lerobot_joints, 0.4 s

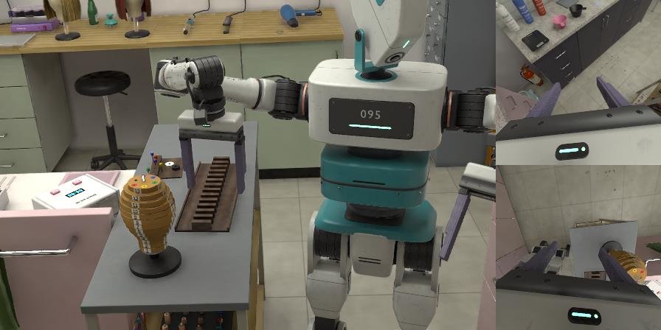R joints 122 52 -96 93 111 -108 42, 445 -291 315, 0 0 -100, 2 -100 0, 105. L joints 117 55 -101 95 -89 58 21, 633 251 325, 66 -25 -71, -36 -93 -1, 91. Torso joints 403. Base. Camera 1619 208 994, -84 -30 -45, -31 95 -6
{"right_j1.pos": 121.8, "right_j2.pos": 52.0, "right_j3.pos": -95.9, "right_j4.pos": 93.4, "right_j5.pos": 111.0, "right_j6.pos": -107.7, "right_j7.pos": 42.2, "right_grip.pos": 82, "left_j1.pos": 116.8, "left_j2.pos": 55.4, "left_j3.pos": -100.6, "left_j4.pos": 94.6, "left_j5.pos": -89.3, "left_j6.pos": 58.2, "left_j7.pos": 21.3, "left_grip.pos": 71, "t1.pos": 402.9, "forward.pos": 0.0, "left.pos": 0.0, "turn_left.pos": 0.0}

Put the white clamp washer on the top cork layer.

{"right_j1.pos": 121.9, "right_j2.pos": 52.2, "right_j3.pos": -95.8, "right_j4.pos": 93.7, "right_j5.pos": 111.0, "right_j6.pos": -107.8, "right_j7.pos": 42.4, "right_grip.pos": 82, "left_j1.pos": 116.9, "left_j2.pos": 55.4, "left_j3.pos": -100.6, "left_j4.pos": 94.8, "left_j5.pos": -89.5, "left_j6.pos": 58.3, "left_j7.pos": 21.6, "left_grip.pos": 71, "t1.pos": 402.9, "forward.pos": 10.4, "left.pos": -1.4, "turn_left.pos": -11.3}
